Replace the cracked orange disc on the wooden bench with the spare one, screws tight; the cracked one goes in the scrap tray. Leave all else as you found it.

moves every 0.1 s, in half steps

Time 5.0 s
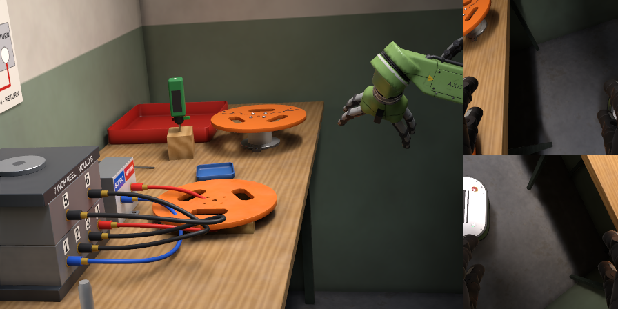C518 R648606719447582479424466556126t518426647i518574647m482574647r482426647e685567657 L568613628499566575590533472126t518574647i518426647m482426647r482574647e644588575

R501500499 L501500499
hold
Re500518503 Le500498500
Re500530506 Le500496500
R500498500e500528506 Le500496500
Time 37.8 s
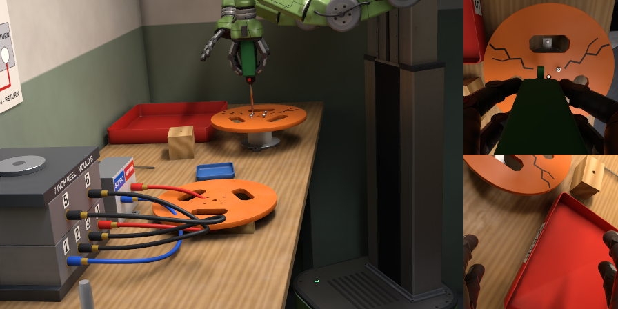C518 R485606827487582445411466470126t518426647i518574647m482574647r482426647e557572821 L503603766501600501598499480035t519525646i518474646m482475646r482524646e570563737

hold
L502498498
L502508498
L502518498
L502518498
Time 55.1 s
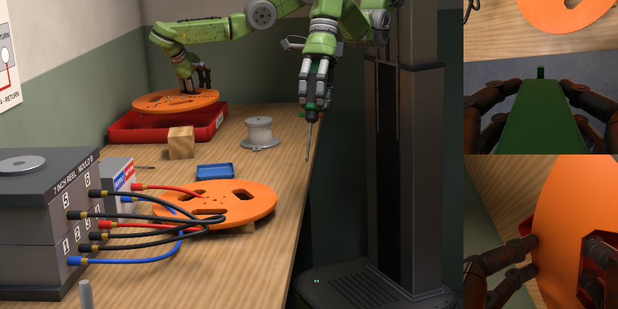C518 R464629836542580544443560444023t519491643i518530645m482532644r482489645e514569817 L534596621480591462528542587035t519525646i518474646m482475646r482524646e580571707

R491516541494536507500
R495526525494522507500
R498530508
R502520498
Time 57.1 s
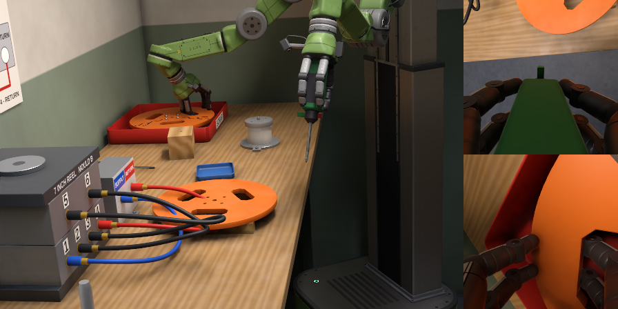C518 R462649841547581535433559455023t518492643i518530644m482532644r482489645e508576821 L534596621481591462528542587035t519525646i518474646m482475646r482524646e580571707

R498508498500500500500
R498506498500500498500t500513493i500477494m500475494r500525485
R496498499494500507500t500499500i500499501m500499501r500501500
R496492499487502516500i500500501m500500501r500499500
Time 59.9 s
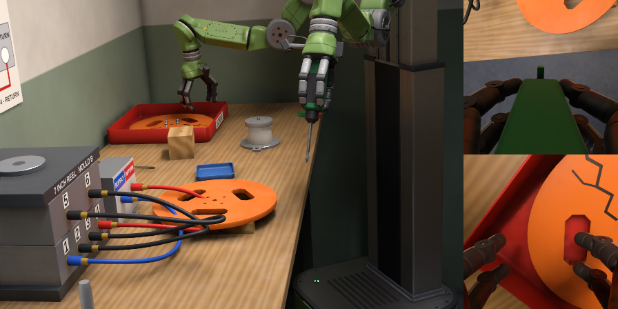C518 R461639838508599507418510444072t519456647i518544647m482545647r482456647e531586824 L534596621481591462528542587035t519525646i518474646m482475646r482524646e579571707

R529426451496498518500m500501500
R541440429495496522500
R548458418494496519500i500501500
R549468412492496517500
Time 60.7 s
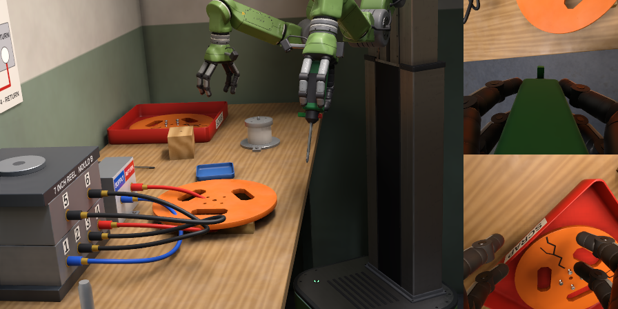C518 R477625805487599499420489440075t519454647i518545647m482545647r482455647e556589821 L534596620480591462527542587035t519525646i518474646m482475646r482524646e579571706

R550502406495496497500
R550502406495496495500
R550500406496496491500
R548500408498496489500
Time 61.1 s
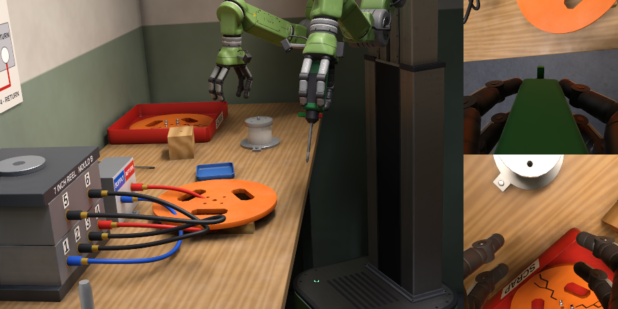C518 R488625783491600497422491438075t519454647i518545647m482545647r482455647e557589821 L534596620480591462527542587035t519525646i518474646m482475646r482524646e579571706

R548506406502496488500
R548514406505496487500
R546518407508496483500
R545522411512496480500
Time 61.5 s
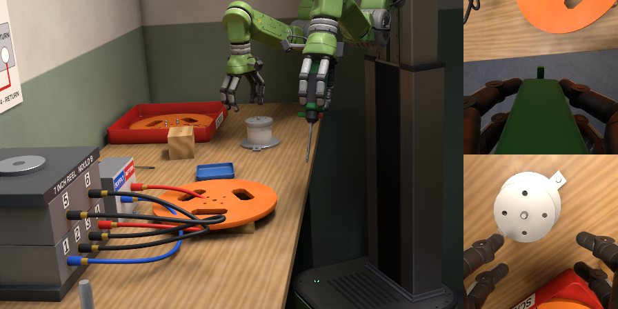C518 R498628763502600502423503436075t519454647i518545647m482545647r482455647e550588815 L534596620480591462527542587035t519525646i518474646m482475646r482524646e579571707

R538518426512496482500
R528514447509498486500
R516506473506498491500
R508502493
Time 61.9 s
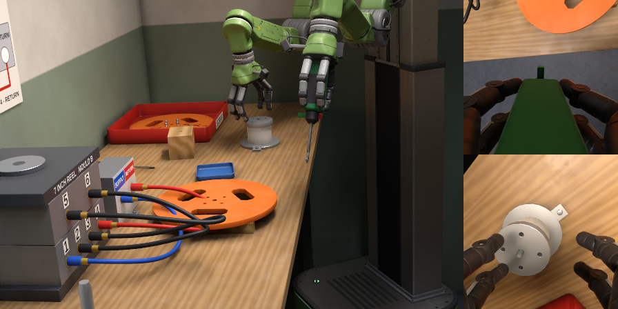C518 R503631753510599510425514435075t519454647i518545647m482545647r482455647e544586806 L534596620480591462528542587035t519525646i518474646m482475646r482524646e579571707

hold
hold
hold
B500502499
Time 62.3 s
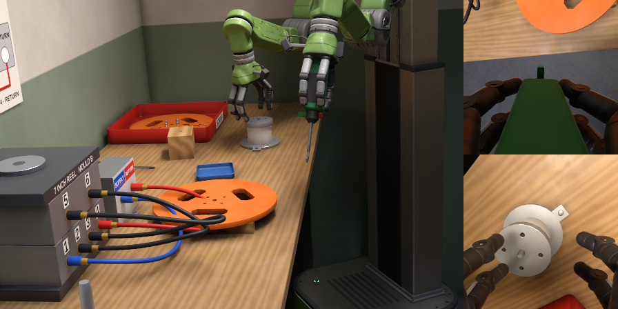C518 R503631753510599509425514435075t519454647i518545647m482545647r482455647e544586806 L534596620480591462528542587035t519525646i518474646m482475646r482524646e579571707

B501506498
R502498500 B502512496
B503518494
B504524492
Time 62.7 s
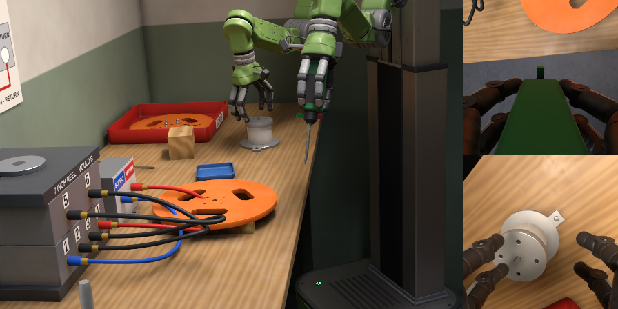C518 R504631750511599509425514436075t519454647i518545647m482545647r482455647e545586802 L533596617480590462528542586035t519525646i518474646m482475646r482524646e579571702

B505529490
B506534488
B507538487
B508542485
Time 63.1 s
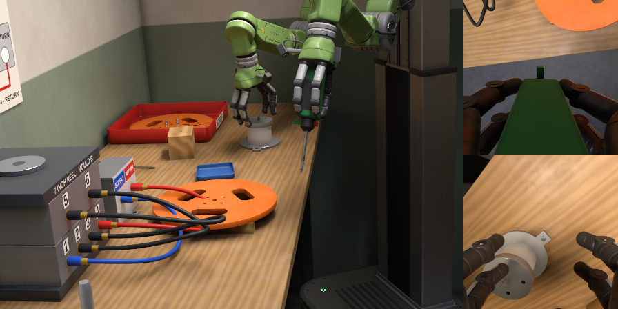C518 R505631737511599509422514439075t519454647i518545647m482545647r482455647e548586789 L530596603479591463532542585035t519525646i518474646m482475646r482524646e579571689

B508547484
B509551482
B510554481
B511557480
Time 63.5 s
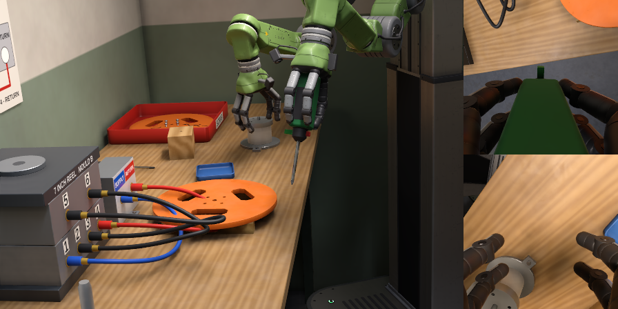C518 R507631720511599508419514443075t519454647i518545647m482545647r482455647e552586770 L524596584477591465536542583035t519525646i518474646m482475646r482524646e578571668

B510559480
B511561479
B511562479
B512562478
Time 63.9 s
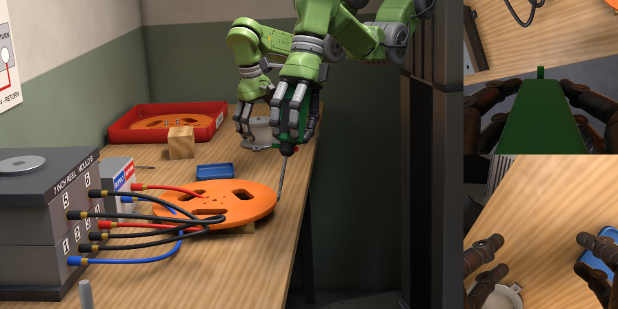C518 R507631698512599508415514448075t519454647i518545647m482545647r482455647e556586747 L516596562474591466541542581035t519525646i518474646m482475646r482524646e575571643

B512563478
B512563478
B511563478
B511561479
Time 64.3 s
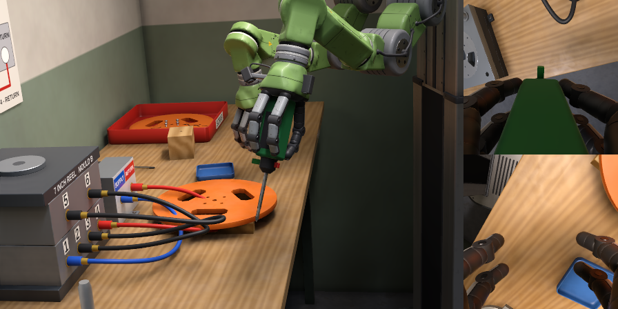C518 R506631677512599507412514454075t519454647i518545647m482545647r482455647e558586722 L506596541472591468547542578035t519525646i518474646m482475646r482524646e571571618

B511559480
B510557480
B510554481
B509550482
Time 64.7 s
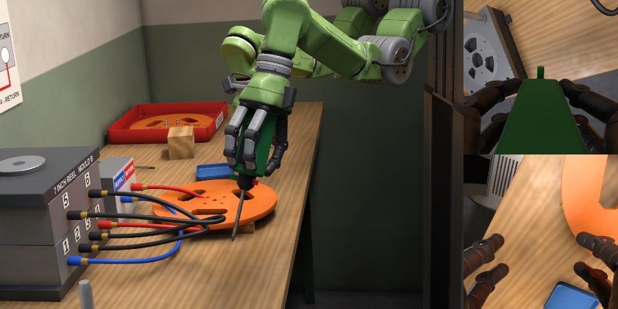C518 R504631658513599506410514459075t519454647i518545647m482545647r482455647e559586700 L496596522470591470551542575035t519525646i518474646m482475646r482524646e565571595

B509547484
B508543485
B507539487
B505534488
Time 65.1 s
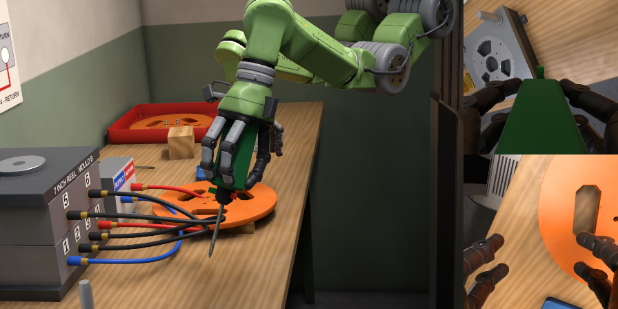C518 R502631644513599506408514463075t519454647i518545647m482545647r482455647e558586683 L488596509469591471554542573035t519525646i518474646m482475646r482524646e560571577

B505529490
B504523492
B503517494
B502512496
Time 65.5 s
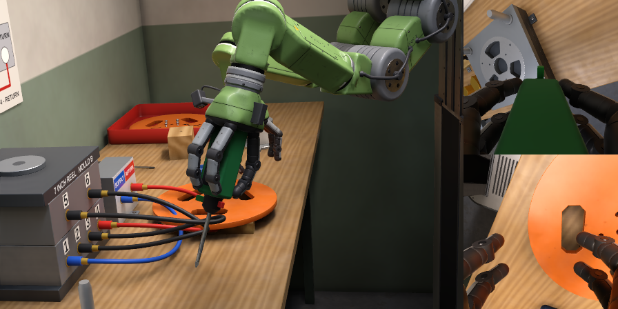C518 R501631637513599505407514465075t519454647i518545647m482545647r482455647e558586673 L484596502469591472556542572035t519525646i518474646m482475646r482524646e557571568

B501507498
hold
hold
hold
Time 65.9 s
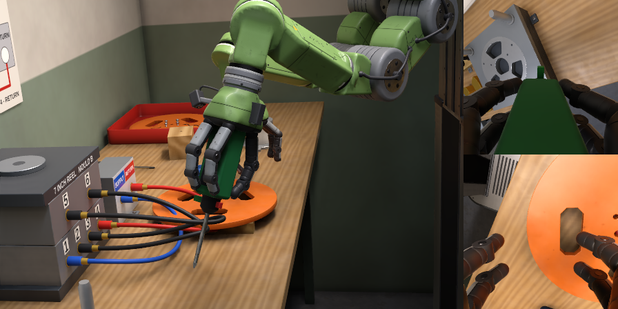C518 R501631637513599505407514465075t519454647i518545647m482545647r482455647e558586671 L484596501468591472556542571035t519525646i518474646m482475646r482524646e556571566

hold
hold
hold
R504516501498500502500t500505500i500495500m500495500r500505500
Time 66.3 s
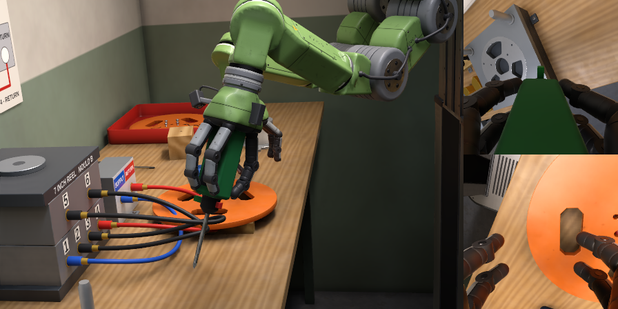C518 R501631636513599505407514465075t519454647i518545647m482545647r482455647e558586671 L483596501469591472556542571035t519525646i518474646m482475646r482524646e556571566

R507534503499498504500
R509554507497498509500t500501500i500499500m500499500r500501500e524520514
R511568506495498509500t500508499i500488499m500488499r500512499
R511566504t500501500i500499500m500499500r500501500
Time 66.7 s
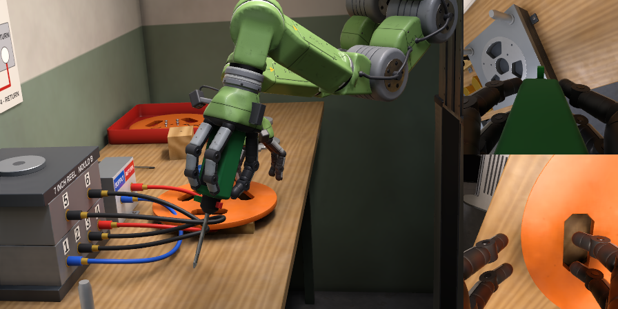C518 R502644637509600504407509464061t519461646i518538646m482538646r482463647e562590674 L484596501468591472556542571035t519525646i518474646m482475646r482524646e556571566

R507552503t500507499i500490499m500490499r500510499
R504540501500500500500t500498500i500504500m500504500r500496500
R505532503501500496500t500502500i500498500m500498500r500501500
R505516503502500490500t500502500i500497500m500496500r500503500
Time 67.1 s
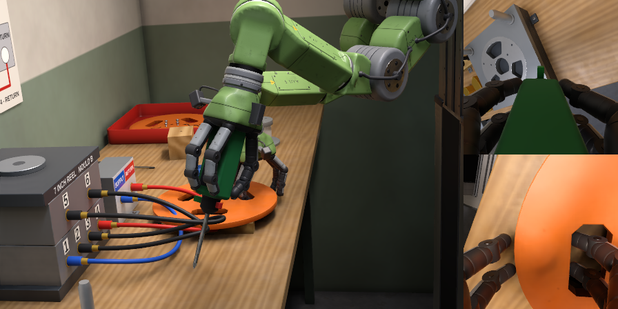C518 R503652637511599504407512464058t519462646i518537646m482537646r482463646e563592674 L483596501469591472556542571035t519525646i518474646m482475646r482524646e556571566

R500502502506500485500t500508499i500488498m500488498r500512498
R498496502511500476500t500514498i500479496m500479496r500521496
R498494500514500470500t500500501i500502501m500503501r500497501
R500490500513500466500t500495501i500507501r500493501
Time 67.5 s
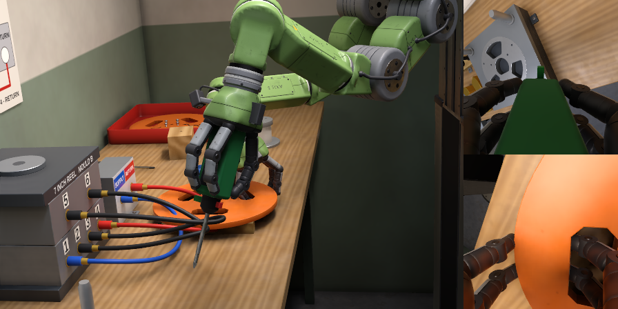C518 R503652637530595512412532466044t519469646i518529646m482529646r482470646e553589669 L483596501468591472556542571035t519525646i518474646m482475646r482524646e556571566

R500488500513500466500t500493501i500510502m500510501r500492501
R502492502510500472500t500497500i500508500
R503498504507500481500i500506500m500505500r500499500
R503502504504500489500t500505500i500501500m500501500r500505500
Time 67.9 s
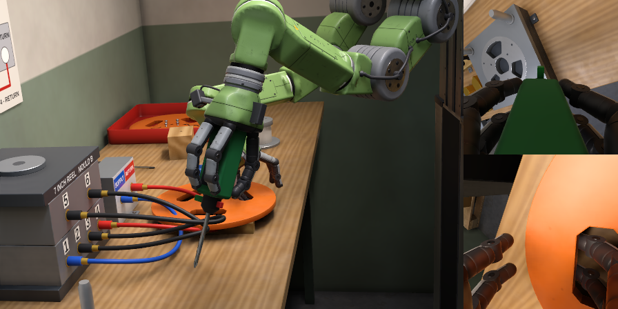C518 R504650637545588517418548468056t519464646i518537647m482537647r482464647e543583664 L484596501468591472556542571035t519525646i518474646m482475646r482524646e556571566

R503504504
Rt500505500r500505500
Rt500505500r500505500
Rt500505500r500506499
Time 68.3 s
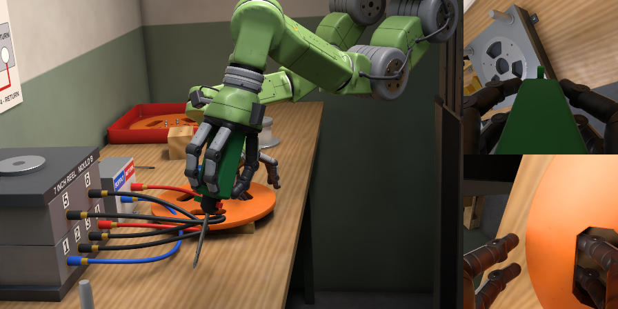C518 R503650637545588517418548468049t519471647i518536647m482536647r482470647e542583663 L484596501468591472556542571035t519525646i518474646m482475646r482524646e556571566

Rt500505500
Rt500505500r500505500
Rt500505500r500504500
Rt500505500r500504500
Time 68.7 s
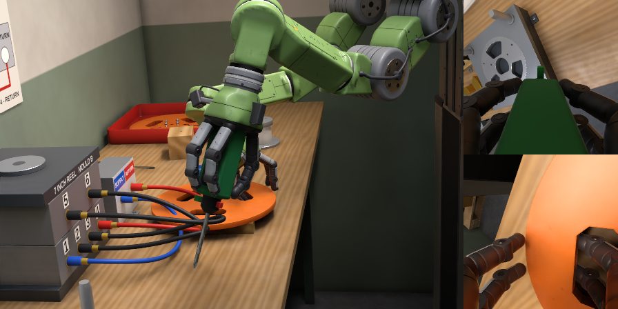C518 R503650637545588517418548468043t519477647i518536647m482536647r482476646e542583663 L484596501468591472556542571035t519525646i518474646m482475646r482524646e556571566

Rt500505500r500505500
Rt500505500
Rt500499500r500504500
Rt500501499i500498499m500498499r500501500
Rt500515494i500477494m500477494r500519492
Rt500529486i500458484m500459484r500536480
Rt500536480i500447474m500447474r500547469
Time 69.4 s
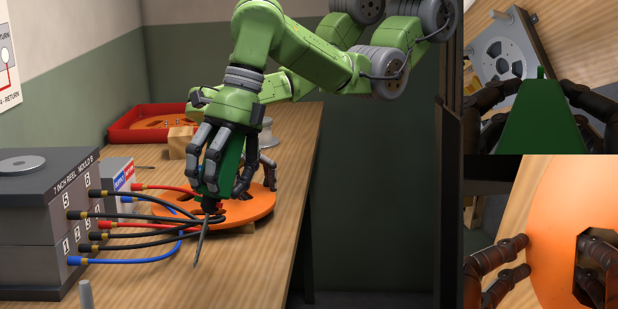C518 R503650637545587518419549469033t519483645i518533646m482533646r482483644e542583663 L484596501468591472556542571035t519525646i518474646m482475646r482524646e556571566

Rt500532481i500450475m500450475r500543472
Rt500529483i500452476m500452476
Ri500454477m500454477
hold
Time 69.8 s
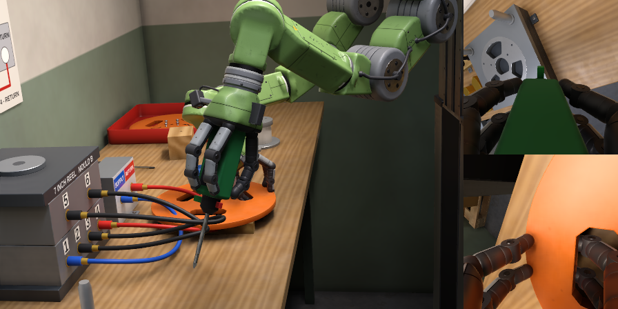C518 R504650637548586519420551469027t519487643i518530645m482530645r482483644e540582662 L483596501468591472556542571035t519525646i518474646m482475646r482524646e556571566

hold
R505492503
R507480505497498509500
R509468505496496511500
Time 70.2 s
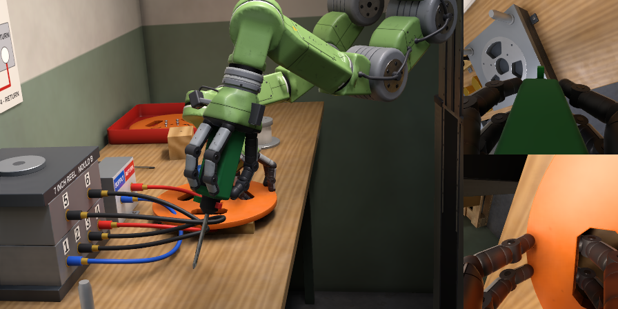C518 R504649638548585519420552469026t519487643i518530645m482530645r482484644e541582663 L483596501469591472556542571035t519525646i518474646m482475646r482524646e556571566

R515462508496490511500
R534464513495476509500
R547474519495464507500
R544482522497458507500
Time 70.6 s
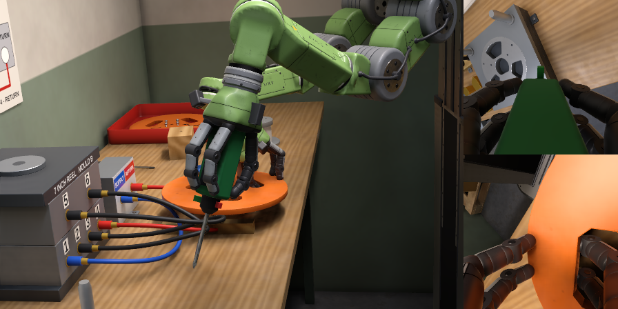C518 R511643640543587525425550456025t519488643i518529644m482529644r482485644e549578665 L483596501469591472556542571035t519525646i518474646m482475646r482524646e556571566

R532488523497456507500
R522486523497456507500
R514484526497456507500
R502480528495456505500
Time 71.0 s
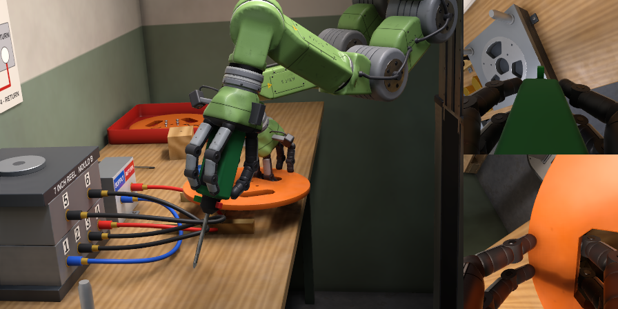C518 R516642646532587538444550434024t519489643i518529644m482529644r482486644e557576668 L483596501469591472556542571035t519525646i518474646m482475646r482524646e556571566

R491476532495456505500
R479472532495456505500
R470470531495456505500
R466470529495456505500
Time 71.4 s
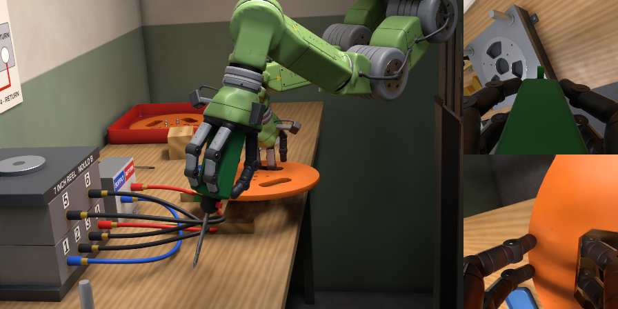C518 R511637653518587546469550419024t519489643i518529644m482529644r482486644e561574671 L483596501468591472556542571035t519525646i518474646m482475646r482524646e556571566

R465472526495456505500
R463472524494456503500
R465474520494456503500
R464476516492456503500i500456479m500455479
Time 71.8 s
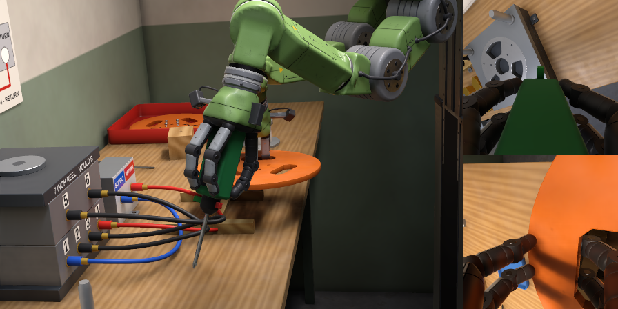C518 R502633658501586550497550414024t519489643i518529644m482529644r482486644e563574673 L483596501469591472556542571035t519525646i518474646m482475646r482524646e556571566

R465480511492456501500
R465482509494458501500
R466486505494458501500
R466486501492456501500
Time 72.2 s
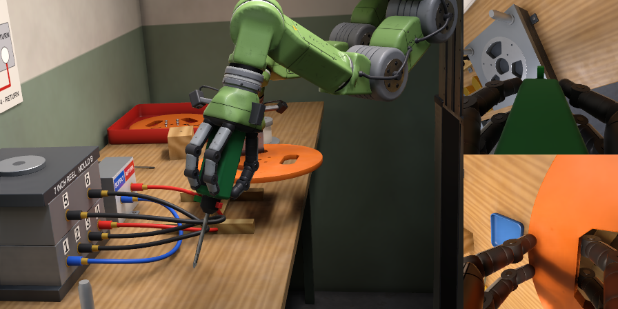C518 R494630660485586549525551418024t519489643i518529644m482529644r482486644e566575675 L483596501469591472556542571035t519525646i518474646m482475646r482524646e556571566

R469488499492456499500
R471492494494456499500
R472492492494456499500
R474492490493456497500
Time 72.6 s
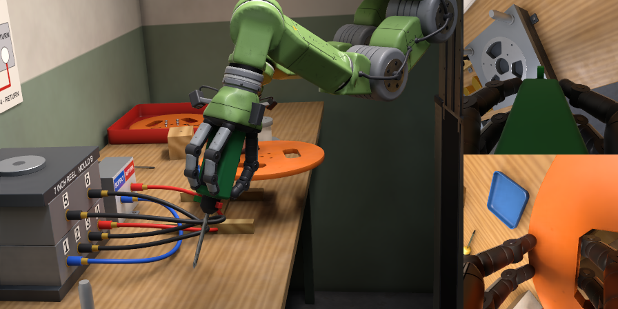C518 R486629659470586541550551430024t519489643i518529644m482529644r482486644e569576677 L483596501469591472556542571035t519525646i518474646m482475646r482524646e556571566

R478492487493456497500
R479494483493456497500
R483494480495456497500
R487494480495456497500
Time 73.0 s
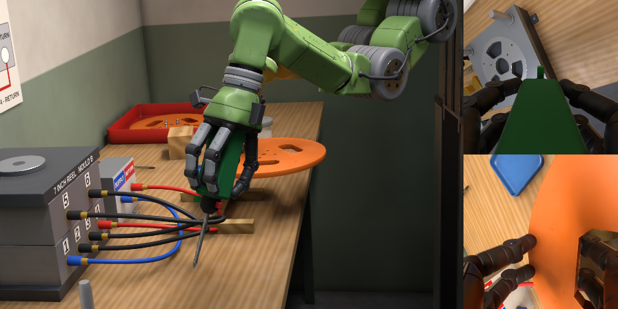C518 R480629654457586529570552451024t519489643i518529644m482529644r482486644e571577679 L483596501469591472556542571035t519525646i518474646m482475646r482524646e556571566

R489494479495456495500
R492494477495456495500
R496494474497456494500i500456480r500541472
R498494476497456494500
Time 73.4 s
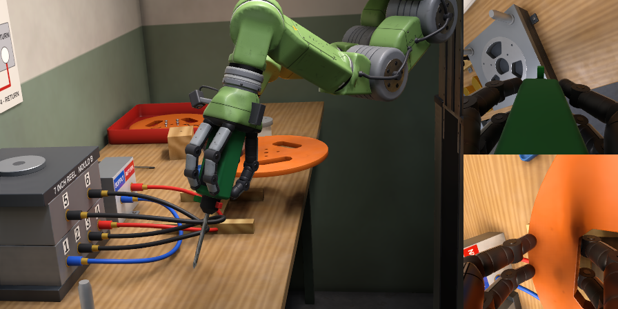C518 R478629649450585514582552477024t519489643i518529644m482529644r482486644e574578681 L483596501469591472556542571035t519525646i518474646m482475646r482524646e556571566

R500492476497460494500
R503494481499468492500
R504494487499478492500
hold
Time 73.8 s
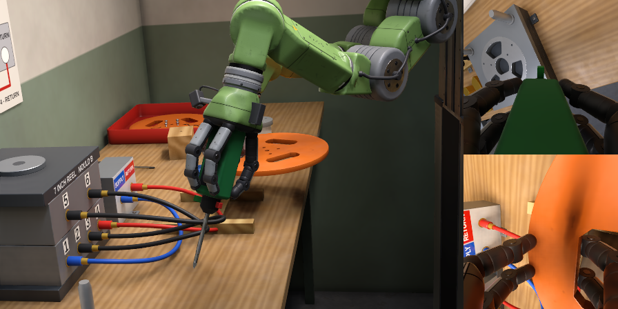C518 R477628644448585502585552499024t519489643i518529644m482529644r482486644e576578682 L483596501469591472556542571035t519525646i518474646m482475646r482524646e556571566

hold
hold
B500498501
R504494501 B499494502
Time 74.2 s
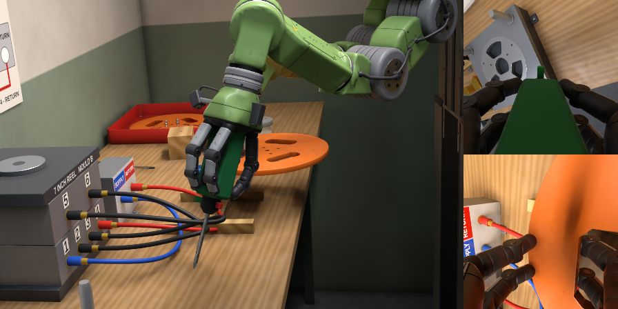C518 R477629644448585501585552499024t519489643i518529644m482529644r482486644e576578683 L484596501469591472556542572035t519525646i518474646m482475646r482524646e556571566

B498487504
B497480507
B496473509
Rm500456480r500541471 B495466511
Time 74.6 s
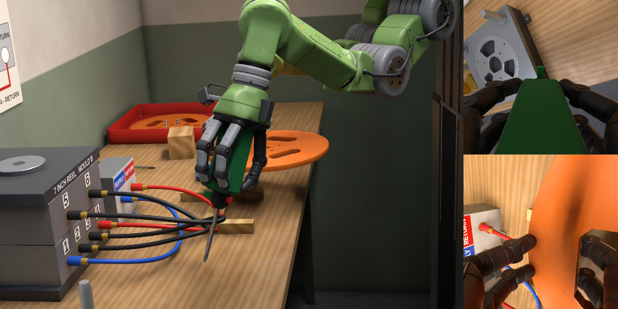C518 R478628650448585500585552501024t519489643i518529644m482529644r482486644e577578690 L488597508469591471554542573035t519525646i518474646m482475646r482524646e559571574

B494460513
B493455516
B493450517
B493445519
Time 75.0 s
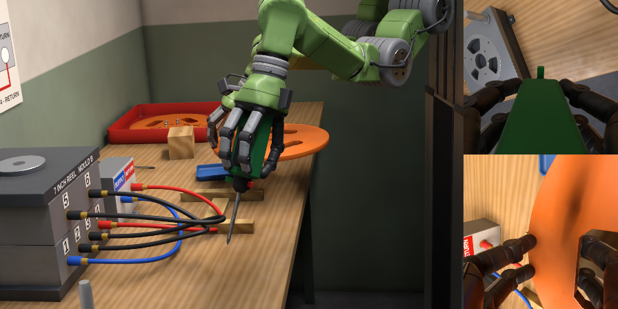C518 R480628665448585497585552505024t519489643i518529644m482529644r482486644e577578708 L497596524471591470551542575035t519525646i518474646m482475646r482524646e564571591

B492440520
B491437521
B491434522
B491431523
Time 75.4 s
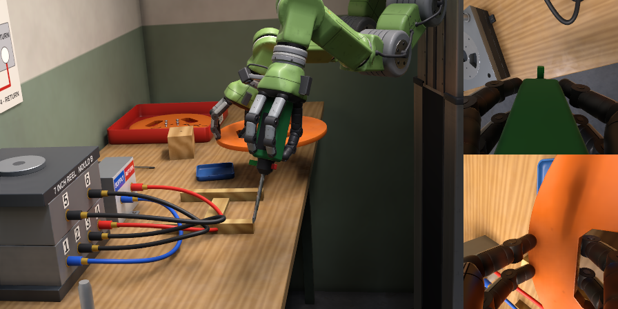C518 R482628685448585494585552510024t519489643i518529644m482529644r482486644e575578734 L507596545473591468546542578035t519525646i518474646m482475646r482524646e570571616

B491430524
B490429524
B490430524
B491430524
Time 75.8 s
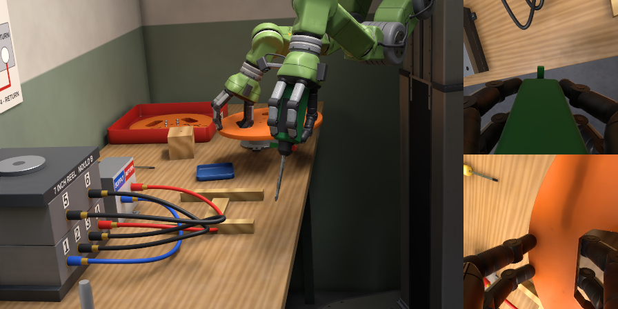C518 R482628707449585490584552516024t519489643i518529644m482529644r482486644e572578762 L518596569475591466540542581035t519525646i518474646m482475646r482524646e575571644

B491431524
B491433523
B491435522
B492439520
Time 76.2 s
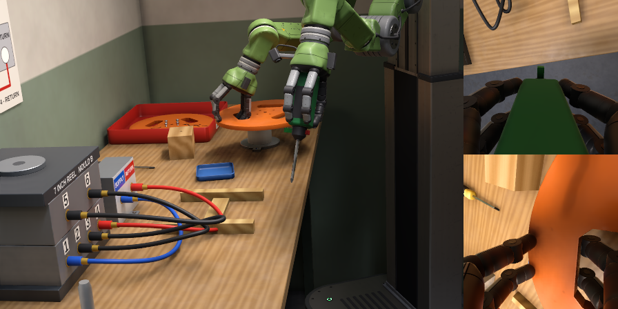C518 R481628728449585487582552522024t519489643i518529644m482529644r482486644e566578789 L526596593477591464535542584035t519525646i518474646m482475646r482524646e578571672

Rr500541470 B492443519
B492447518
B493452517
B494457515
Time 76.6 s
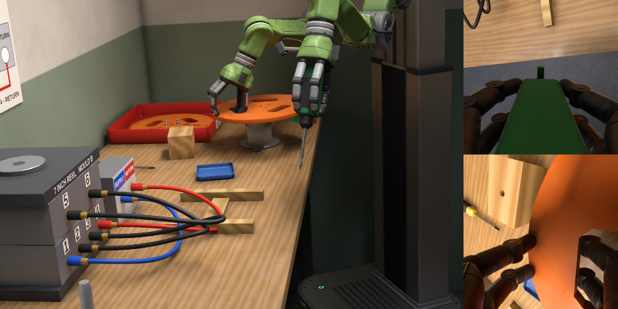C518 R479628744450585484581552526024t519489643i518529644m482529644r482486643e561578811 L531596612479590463530542586035t519525646i518474646m482475646r482524646e579571694

Lt500465482r500453471 B495464512
B496469510
B497476508
B497483506
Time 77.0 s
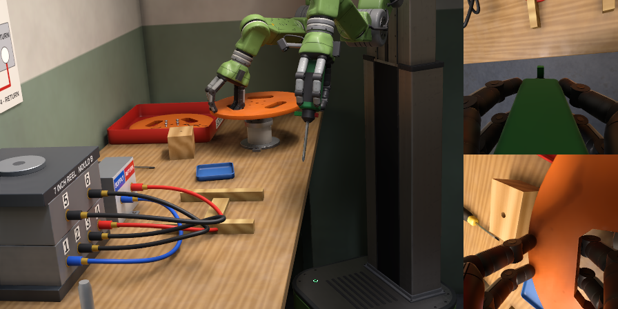C518 R477629754451585482580552528024t519489643i518529644m482529644r482486643e557578823 L533596623480590462528542586035t519525646i518474646m482475646r482524646e578571707

B498491503
hold
hold
hold
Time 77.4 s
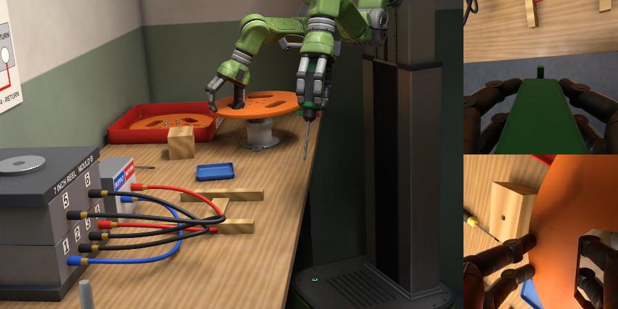C518 R477628754451585482580552529024t519489643i518529644m482529644r482486643e557578825 L533596623480591462527542587035t519525646i518474646m482475646r482524646e578571709

hold
hold
hold
R504504501500500500500
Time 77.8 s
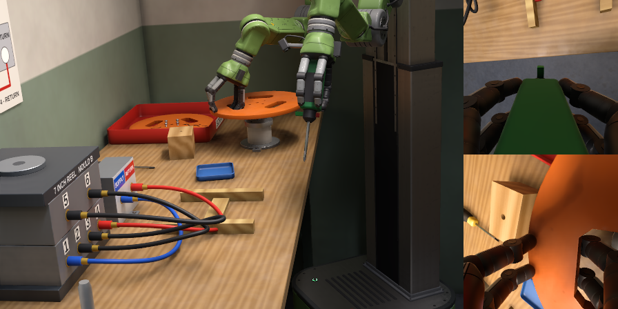C518 R477629754450585482580553528023t519489643i518529644m482529644r482486643e557578825 L533596623480591462527542587035t519525646i518474646m482475646r482524646e578571709

R504514493i500456481r500542469
R504520491
R504516491
R505510497
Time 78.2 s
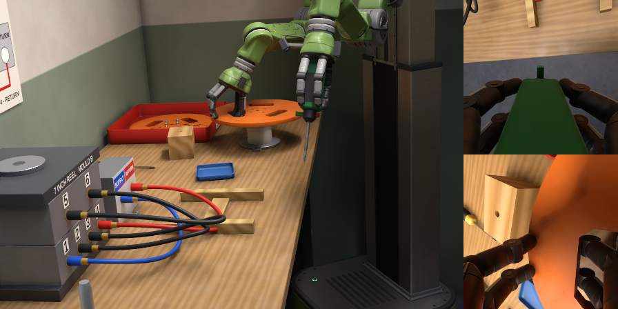C518 R477633751448583482579555528023t519489643i518529644m482529644r482486643e556580825 L533596623480591462527542587035t519525646i518474646m482475646r482524646e578571709

R504500501
hold
hold
R503492505502498492500
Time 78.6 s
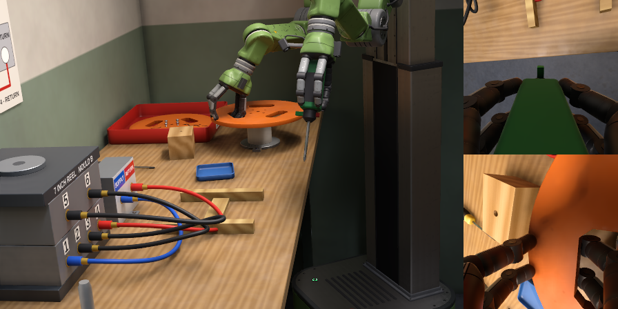C518 R478634751448583481578555528023t519489643i518528644m482529644r482486643e556580825 L533596623480591462527542587035t519525646i518474646m482475646r482524646e578571709

R502494502
R502500502
R504506503
R504510503
